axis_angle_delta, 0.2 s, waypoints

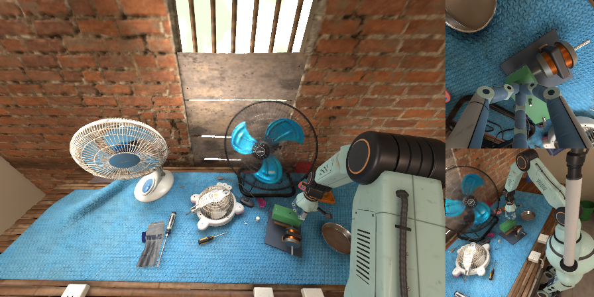R 456 -170 858, 0 1 -100, -13 99 1, 0, tips 0 -9 144, 6 4 143, -6 5 143. Base. Camera 57 211 1569, 80 1 -60, 1 -100 0

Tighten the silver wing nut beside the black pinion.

position: 0.1 0.0 0.0; rotation: 0.00 0.00 -1.00 27.3; thumb: 0.0 0.7 -0.4; index: -1.0 -0.6 -0.6; middle: 0.9 -0.7 -0.6
base: 0.0 0.0 0.0
